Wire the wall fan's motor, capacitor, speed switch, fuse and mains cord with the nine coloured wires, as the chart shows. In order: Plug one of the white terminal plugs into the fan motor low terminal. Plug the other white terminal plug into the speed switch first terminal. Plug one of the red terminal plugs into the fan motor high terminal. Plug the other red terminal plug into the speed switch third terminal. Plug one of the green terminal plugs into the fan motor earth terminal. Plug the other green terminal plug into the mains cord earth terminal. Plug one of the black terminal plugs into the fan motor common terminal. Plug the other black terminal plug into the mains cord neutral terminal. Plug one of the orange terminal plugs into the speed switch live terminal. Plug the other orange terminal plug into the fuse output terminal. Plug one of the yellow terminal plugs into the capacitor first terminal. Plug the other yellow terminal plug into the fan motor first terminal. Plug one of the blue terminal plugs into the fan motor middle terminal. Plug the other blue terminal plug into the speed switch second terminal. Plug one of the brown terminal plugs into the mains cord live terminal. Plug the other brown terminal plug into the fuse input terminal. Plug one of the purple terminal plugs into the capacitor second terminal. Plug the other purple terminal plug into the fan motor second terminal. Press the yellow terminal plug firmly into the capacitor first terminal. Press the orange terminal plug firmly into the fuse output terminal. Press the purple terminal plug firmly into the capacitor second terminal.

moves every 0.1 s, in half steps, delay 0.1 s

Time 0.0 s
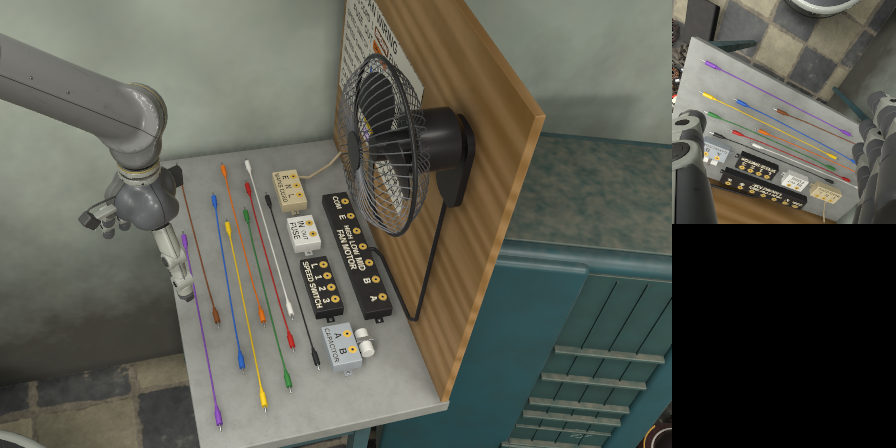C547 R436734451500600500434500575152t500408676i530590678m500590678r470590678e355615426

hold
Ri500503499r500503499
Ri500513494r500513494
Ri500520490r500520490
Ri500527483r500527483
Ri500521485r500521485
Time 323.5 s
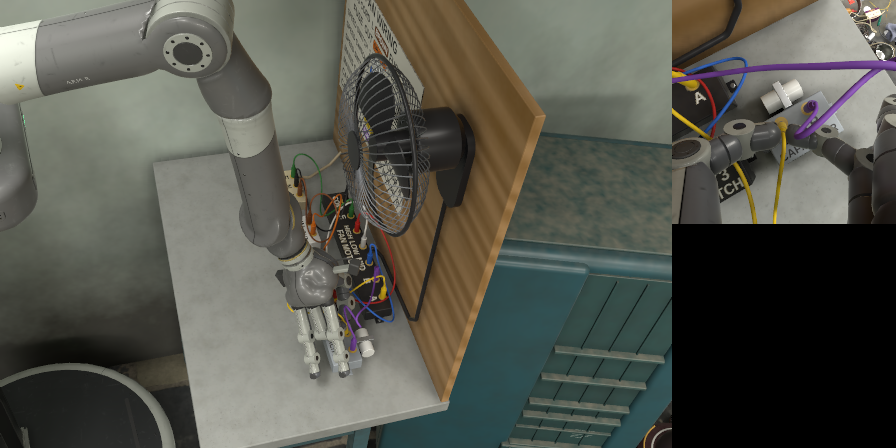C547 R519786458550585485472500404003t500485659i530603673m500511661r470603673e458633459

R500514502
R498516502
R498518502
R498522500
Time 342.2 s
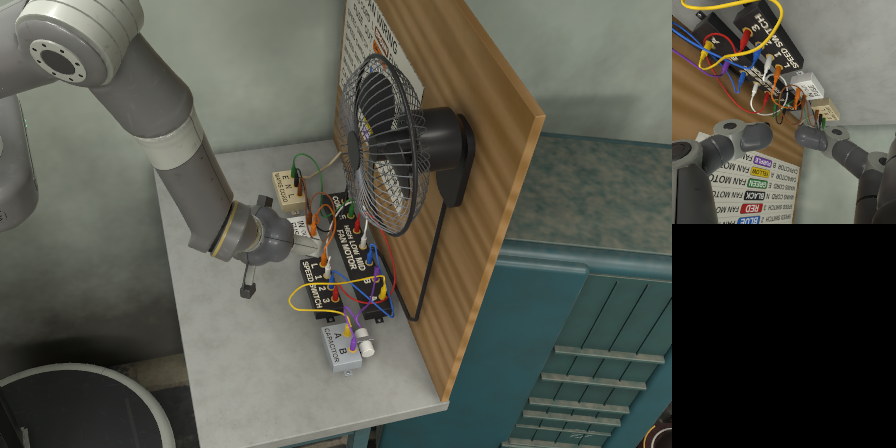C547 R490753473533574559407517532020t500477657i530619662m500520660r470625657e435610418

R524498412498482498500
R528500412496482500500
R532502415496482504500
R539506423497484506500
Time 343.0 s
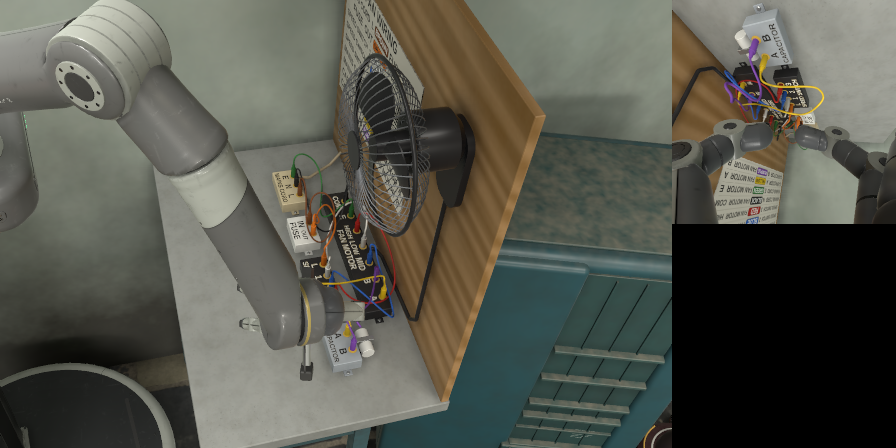C547 R507756440513578561401510507020t500477657i530619662m500520660r470625657e445622420

R552522463495488510500
R545526474497490510500
R537528487497492510500
R528532503497494508500
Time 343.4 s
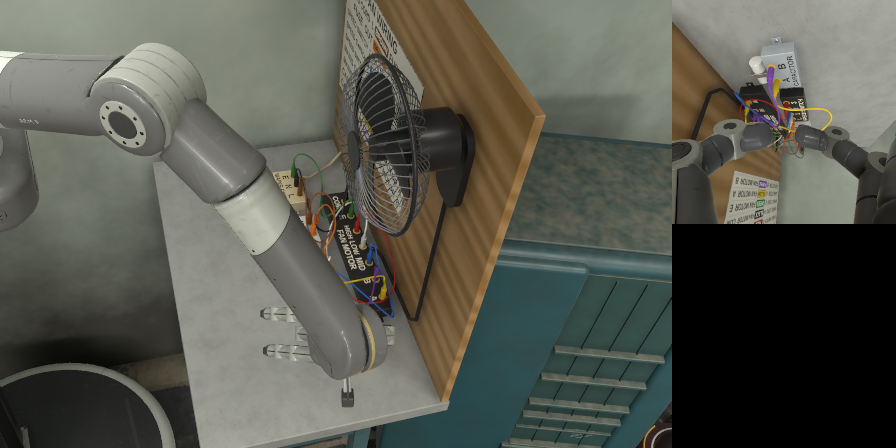C547 R516762434501580560400502498020t500477657i530619662m500520660r470625657e452637422

R520536518498498504500
R514538525
R511536529
R510536527
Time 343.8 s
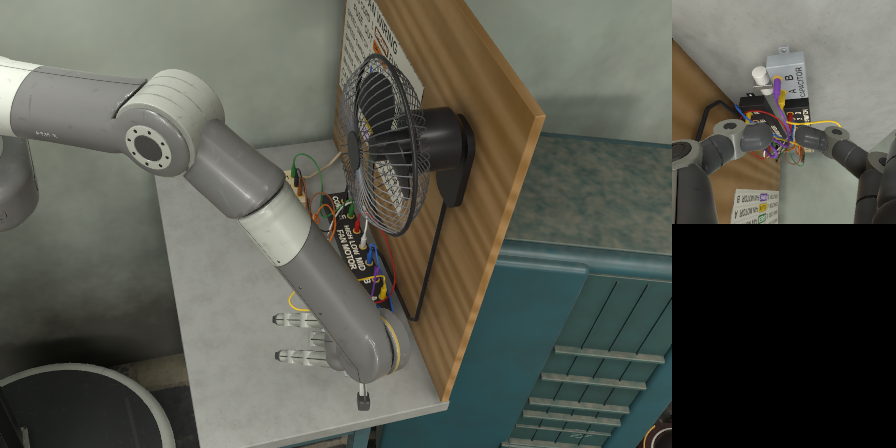C547 R520770439498581559400500497020t500477657i530619662m500520660r470625657e456646425

R512534525
R508528521e506522503
R507518513e502514498
R501508506
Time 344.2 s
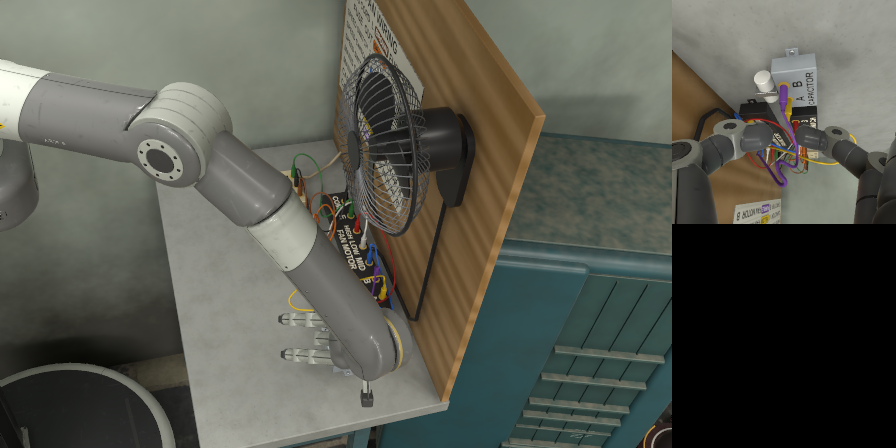C547 R522776443498581559400500497020t500477657i530619662m500520660r470625657e457651426

R500502504
hold
R500500500
hold
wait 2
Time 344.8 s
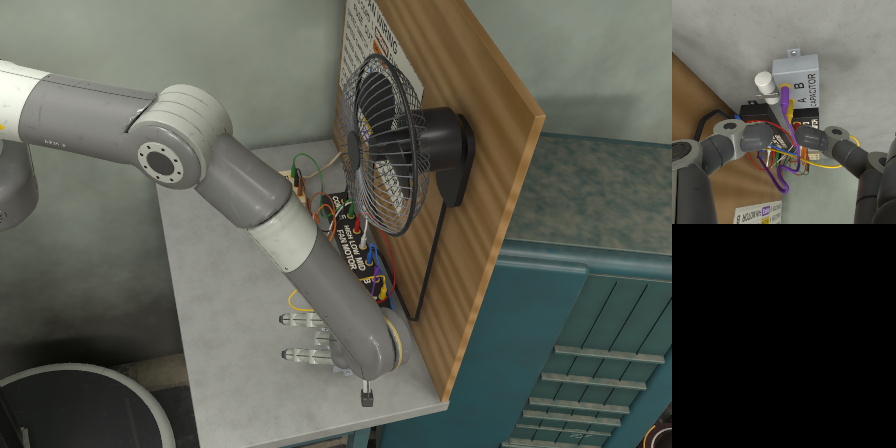C547 R522777444499581559400500497020t500477657i530619662m500520660r470625657e457651427

hold
R500502500
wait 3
R498504502
R499508506
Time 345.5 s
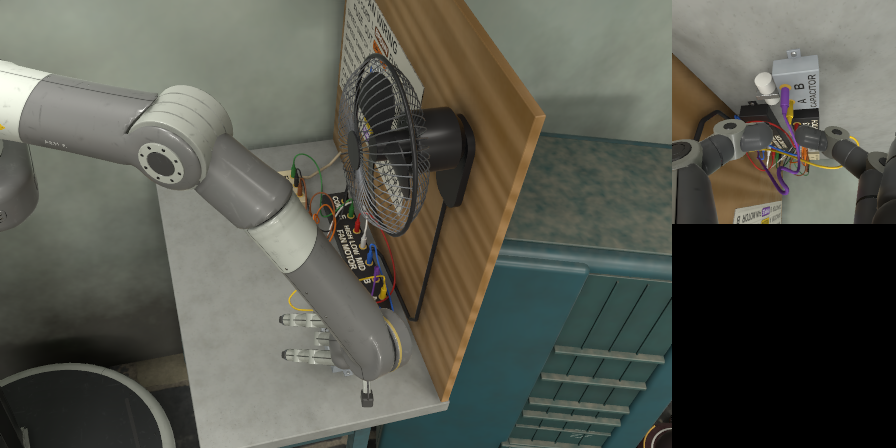C547 R522777444499581559400500497020t500477657i530619662m500520660r470625657e457651427

R499516510
R499522514
R499524516
R499520514
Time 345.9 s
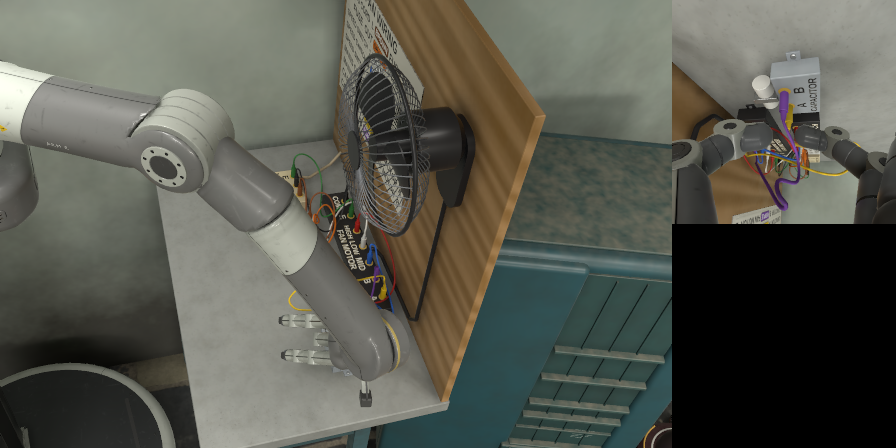C547 R522781446498581559400500497020t500477657i530619662m500520660r470625657e458654428

R499522514
R499522514
R499518512
R499510508
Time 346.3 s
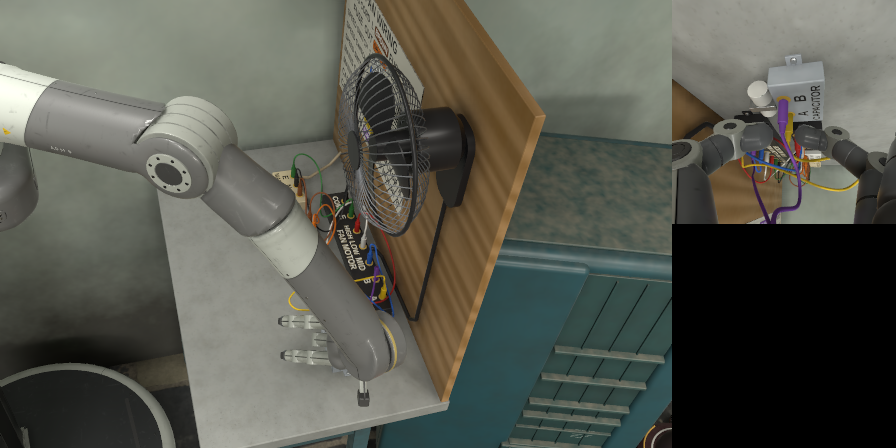C547 R521786449499581559400500497020t500477657i530619662m500520660r470625657e459657429

R500506504
hold
hold
hold
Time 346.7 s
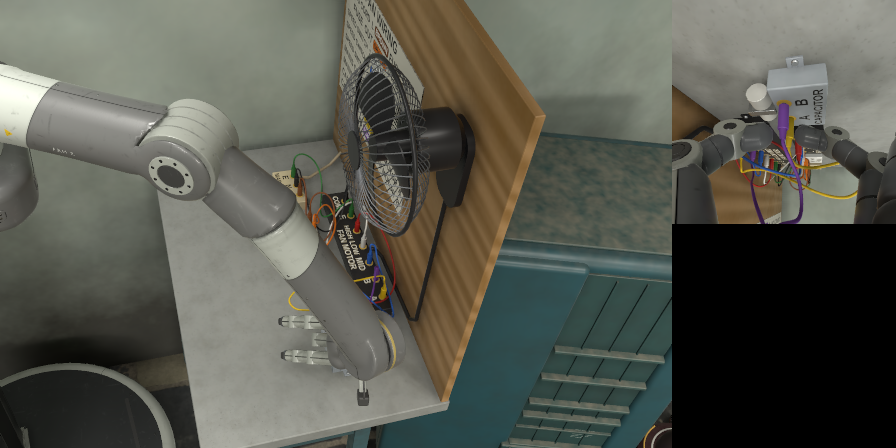C547 R521787450499581559400500497020t500477657i530619662m500520660r470625657e459658429

Rt500505501m500495500
hold
Rm500495500
Rt500504500m500495500
Rt500504500m500495500
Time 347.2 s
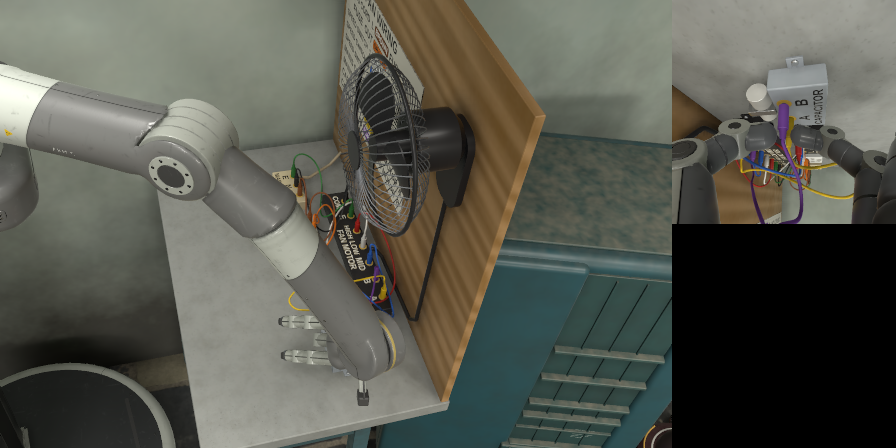C547 R521787450499581559400500497010t500482658i530619662m500515660r470625657e459658429

Rm500495500
Rt500504499m500495499
Rt500502498m500496498r500499501
Rt500507495i500503498m500488492r500494505
Rt500513491i500499501m500479486r500493506
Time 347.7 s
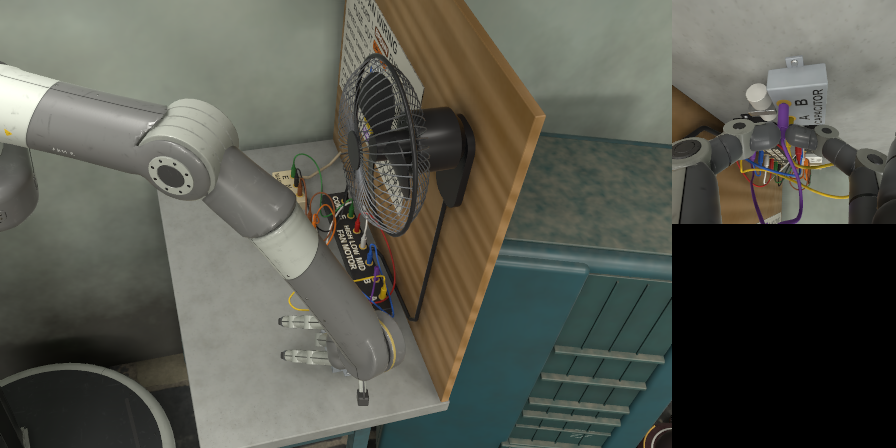C547 R521787450499581559400500497003t500485658i530619662m500511661r470624657e459658429

Rt500515491i500495504m500476484r500492506
Ri500492506r500492506
Ri500492506r500492506
Rt500515490i500494504r500492505
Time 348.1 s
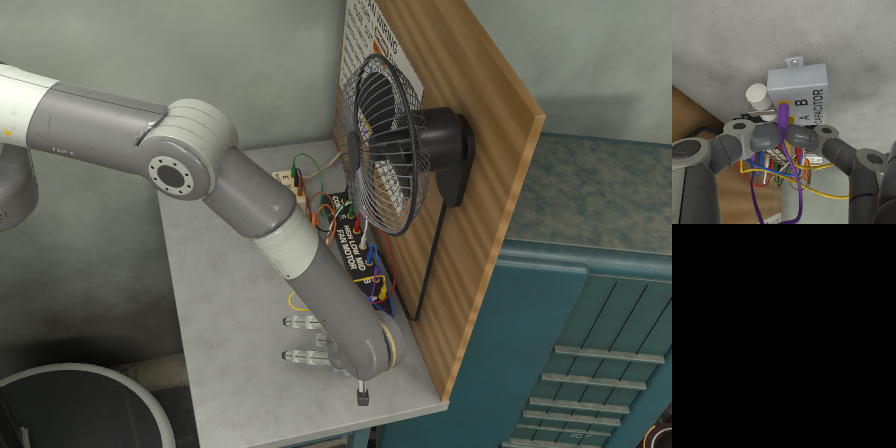C547 R521787450499581559400500497003t500485658i530614666m500511661r470614665e459658429

Ri500494504r500492505
R500502500i500495503r500492505
R500506500i500495503r500492505
R500508498i500495503r500492505
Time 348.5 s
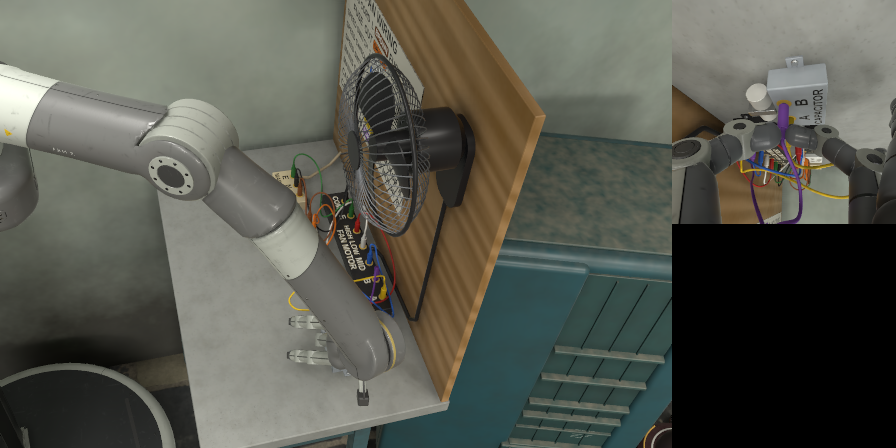C547 R521787450499581559400500497003t500485658i530607671m500511661r470605671e459658429

R500512498i500495503r500493504
R500514498
R500514498
R498514500
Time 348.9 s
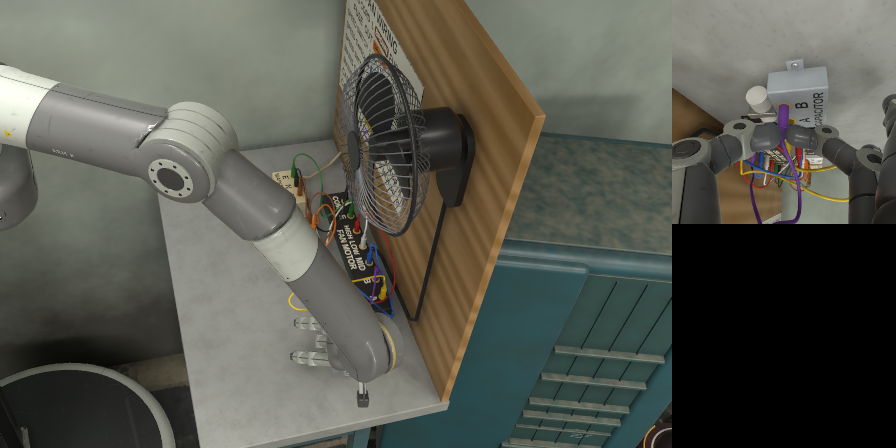C547 R522788450499581559400500497003t500485658i530602674m500512661r470597676e459659429

R500516502
hold
hold
hold
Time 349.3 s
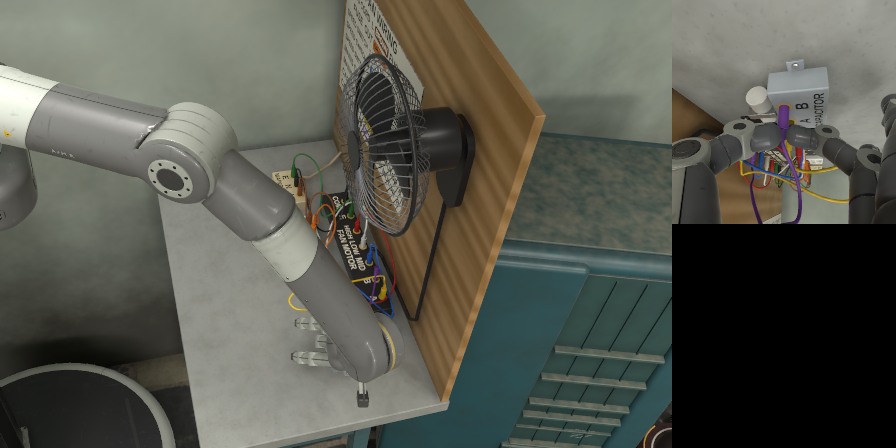C547 R522788450499581559400501497003t500485658i530602674m500512660r470597676e459659429

R498508500
R498504500
R500500500
R500496500
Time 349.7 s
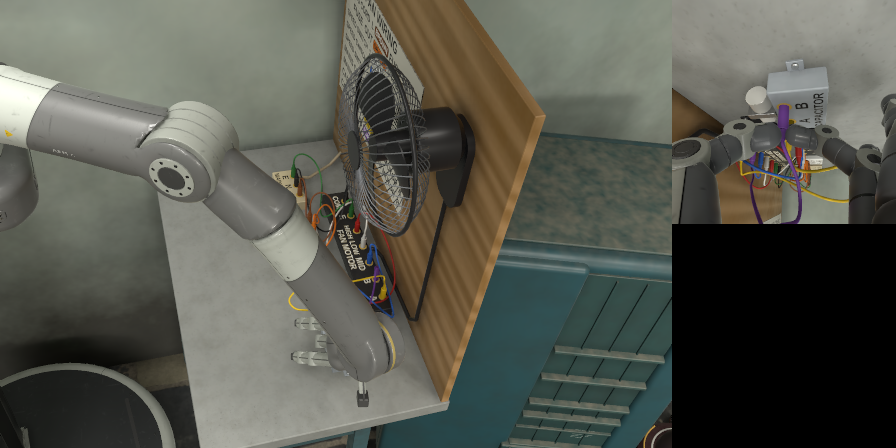C547 R521788450499581559400500497003t500485658i530602674m500511661r470597676e459659429

hold
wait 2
R500496500
R500494500
hold
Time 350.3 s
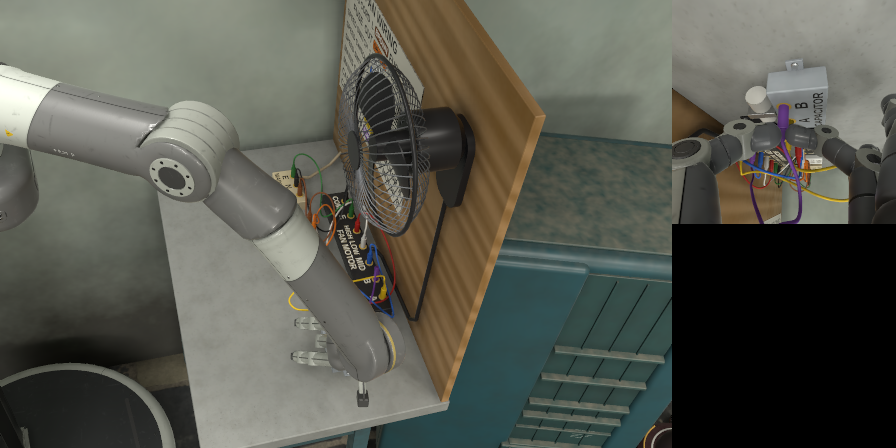C547 R521788450499581559400500497003t500485658i530602674m500511661r470597676e459658429

hold
hold
Rt500514491i500502499m500478485r500502498
Rt500505495i500511493m500490492r500513492
Rt500496498i500513491m500504497r500517490
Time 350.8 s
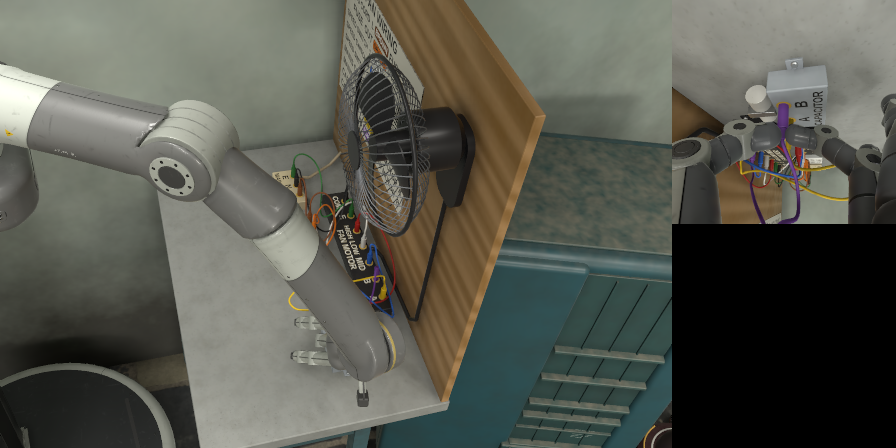C547 R521788450499581559400500497003t500485659i530603673m500511661r470598675e459658429

Rt500493499i500518486m500509499r500516490
Rt500492500i500515488m500510500r500516489
Ri500510492r500513490
Rt500498501m500502501
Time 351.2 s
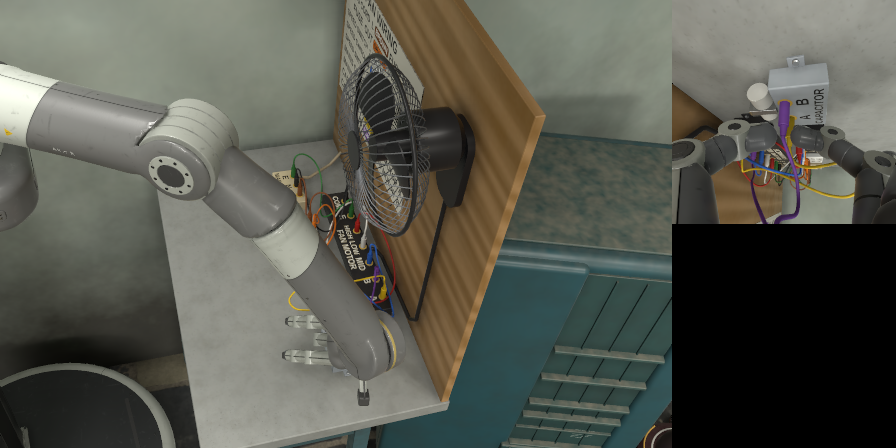C547 R522787450499581559400500497017t500479657i530622659m500519660r470619662e459658429

Rr500503497
hold
hold
R500498498
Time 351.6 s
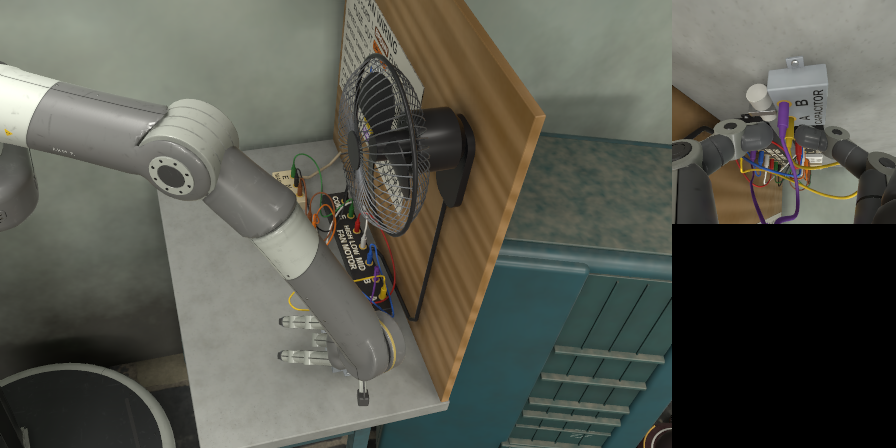C547 R521787450499581559400500497019t500478658i530625657m500520660r470624657e459658429

R500492496
R501482490
R500474482
R500466476
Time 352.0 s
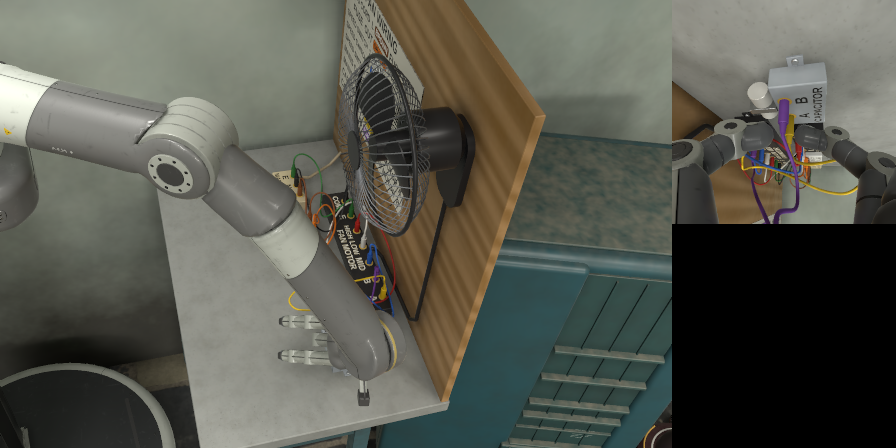C547 R522784448499581559400500497019t500478658i530625657m500520660r470624657e458655428

R498458474
R495454471
R493450467
R489446463500500502500
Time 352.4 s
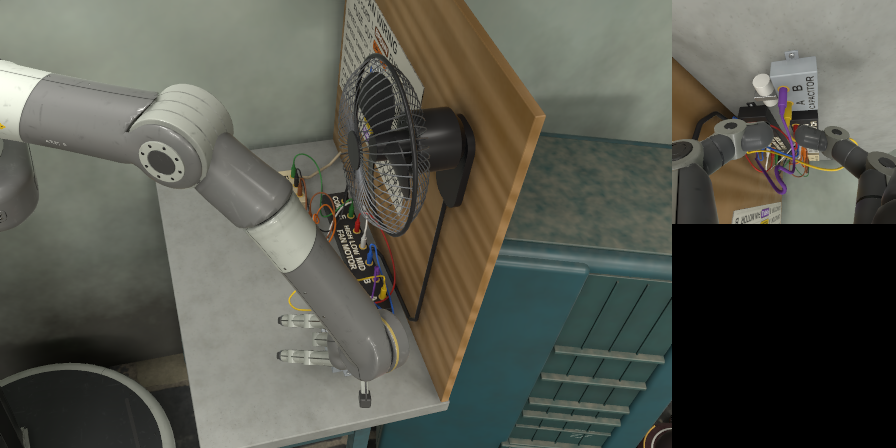C547 R521775442499581559400501498019t500478658i530625657m500520660r470624657e456648426

R483442462500502504500
R475442470497508510500
R465446487494516520500e489444513
R455452510492522525500e488436525
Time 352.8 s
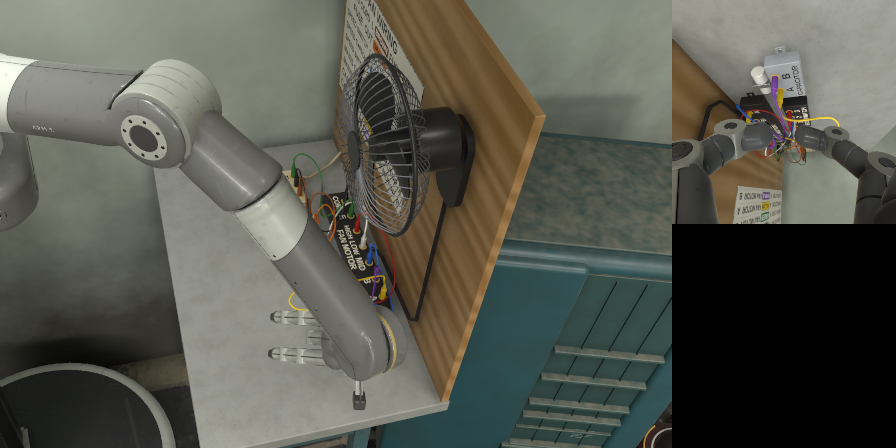C547 R516763435498582557400495503019t500478658i530625657m500520660r470624657e453635426

R443458529489526529500e488428545
R435462546487530529500
R434466556486532525500
R440472567484534521500
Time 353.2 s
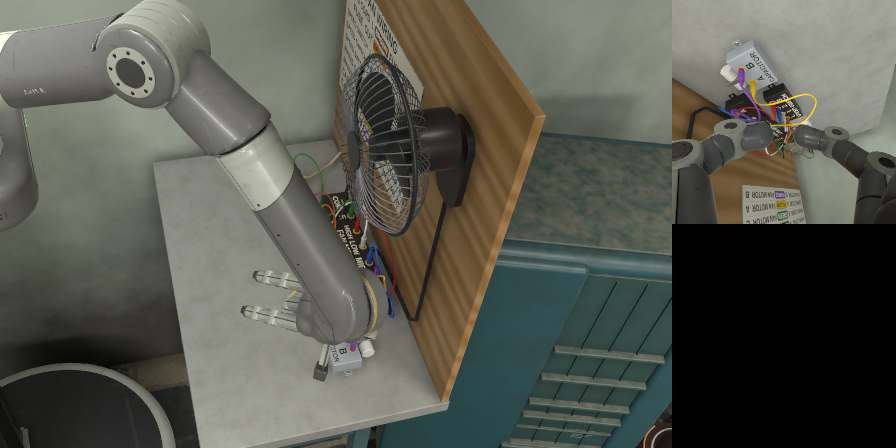C547 R504754442493585551406477526019t500478658i530625657m500520660r470625657e449618438

R447480577482536516500
R454488588483536510500
R461492595484536502500
R468494589486534497500e458448564
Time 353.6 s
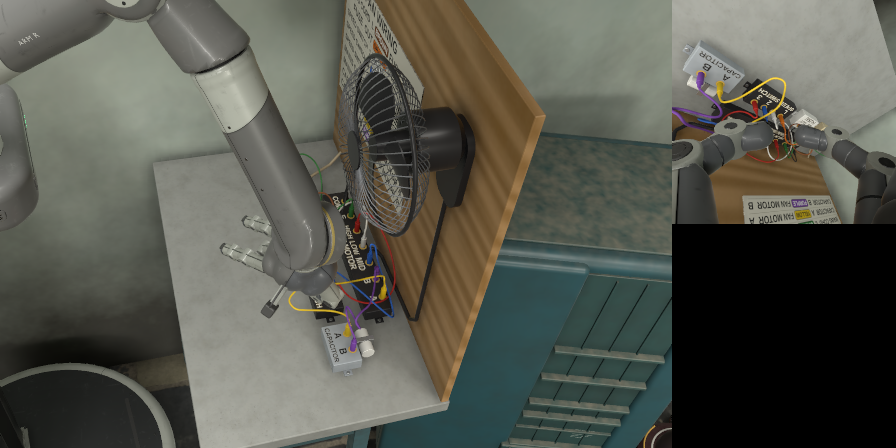C547 R492750459498591542420474554019t500478658i530625657m500520660r470625657e442604457

R473496576489530493500
R478500562493526489500
R483500551495520489500
R486500543497516490500
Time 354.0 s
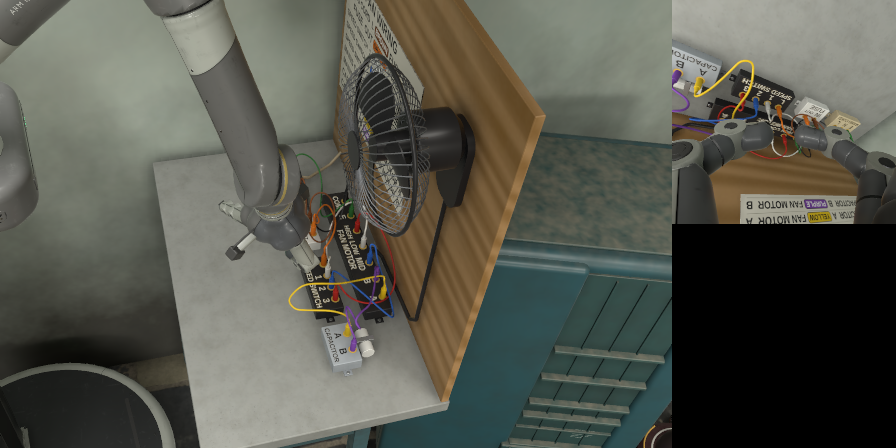C547 R487750475513593534433483573019t500478658i530625657m500520660r470625657e435596464

R488500537497514490500
R489502531499514490500
R491502529499512490500
R491502527499512490500e493496528
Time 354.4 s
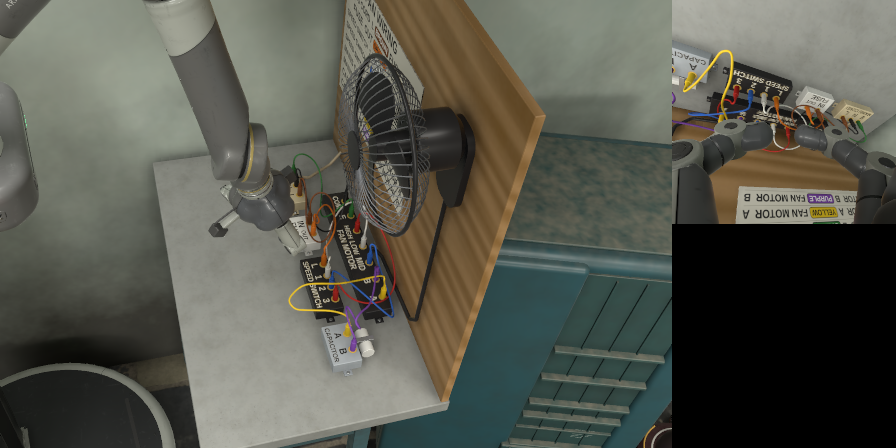C547 R485750483524593530441489580019t500478658i530625657m500520660r470625657e432594464

R493502529501512490500e491498553
R493502531501512488500
R491502531501512488500
R493502529501512486500
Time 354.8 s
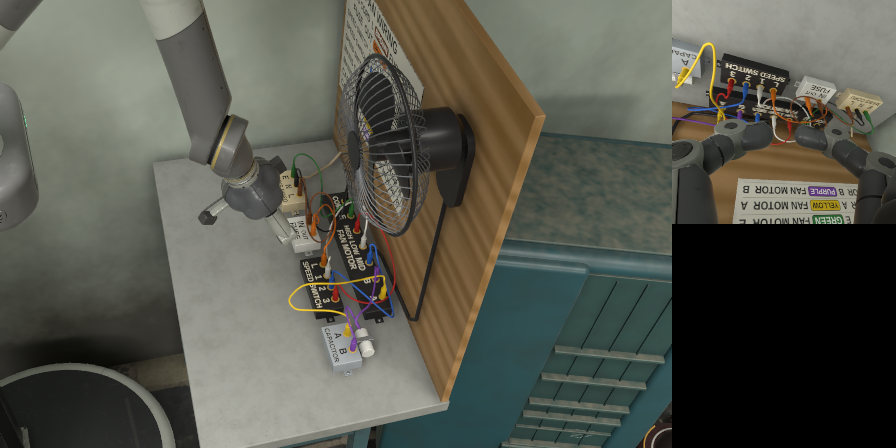C547 R483750489533590527448494585019t500478658i530625657m500520660r470625657e430594477

R493502531501512486500
R493502533501514484500
R493502533502514482500
R491504529502516482500
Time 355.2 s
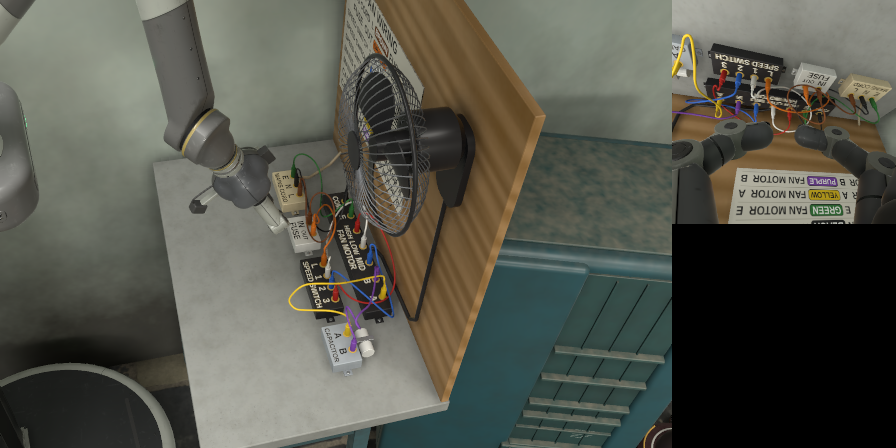C547 R482751496545586525456497590019t500478658i530625657m500520660r470625657e426597493

R492502523504516480500
R495502514503512484500
hold
R500500500500502496500
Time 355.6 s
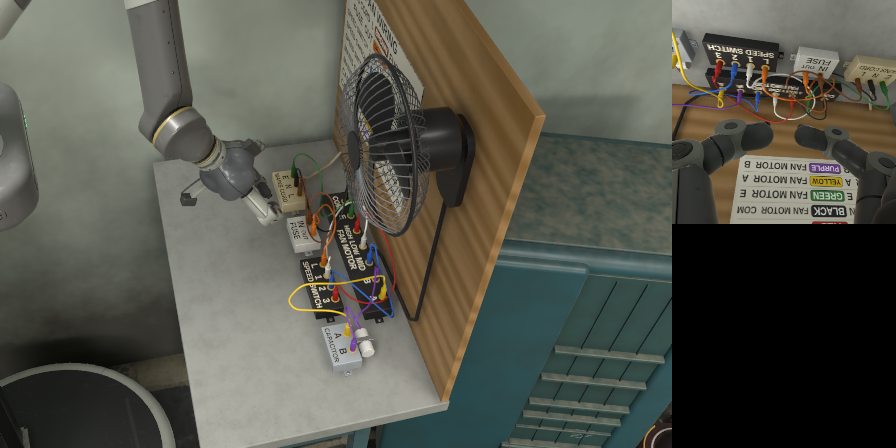C547 R481751500557579522465500594019t500478658i530625657m500520660r470625657e423601504

R500500500500500498500
hold
hold
hold
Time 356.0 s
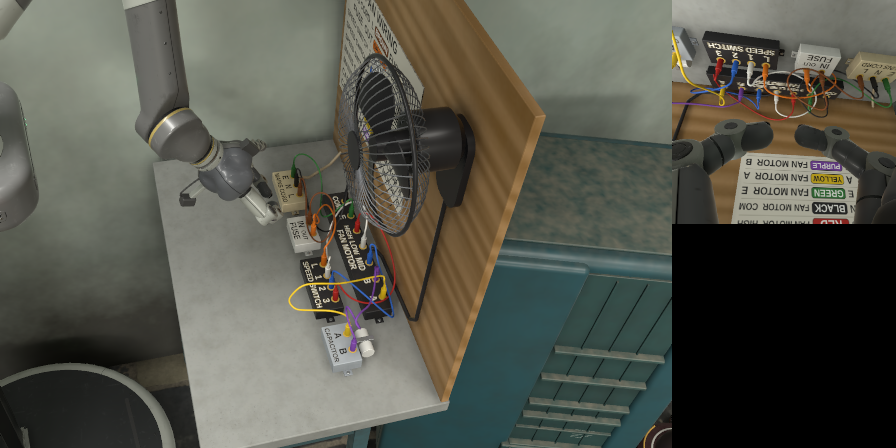C547 R481751500558579522465500594019t500478658i530625657m500520660r470625657e423601505

hold
hold
hold
hold
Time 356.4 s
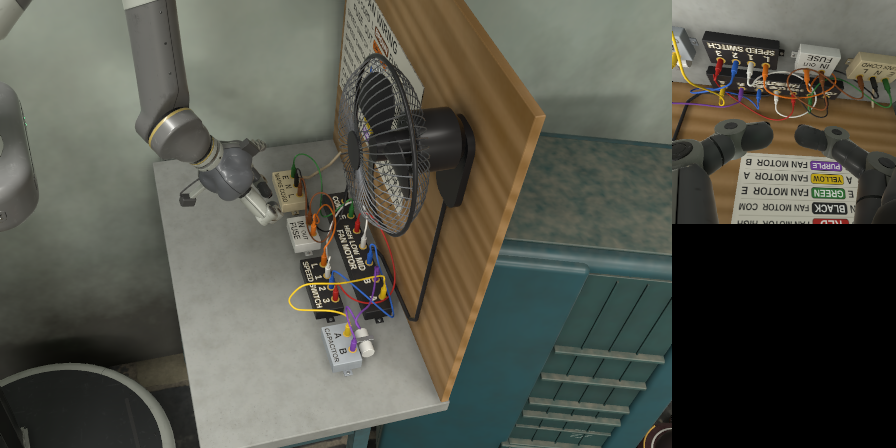C547 R481751500558579522465500594019t500478658i530625657m500520660r470625657e423601505

hold
hold
hold
hold
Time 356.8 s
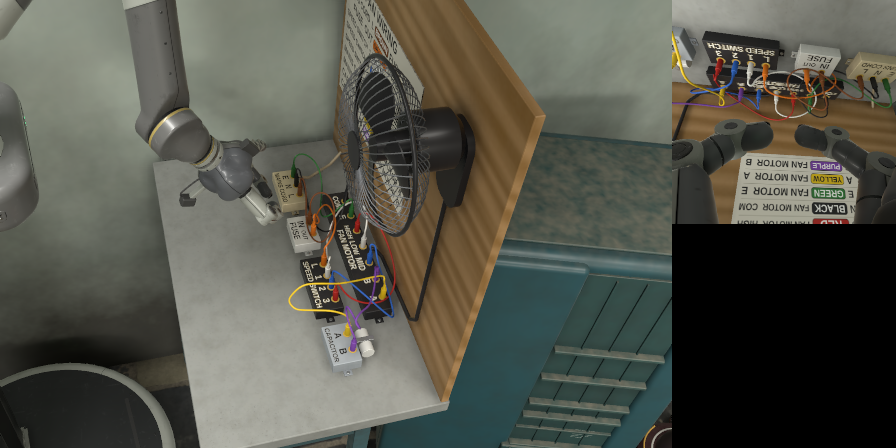C547 R481751500558579522465500594019t500478658i530625657m500520660r470625657e423601505

done
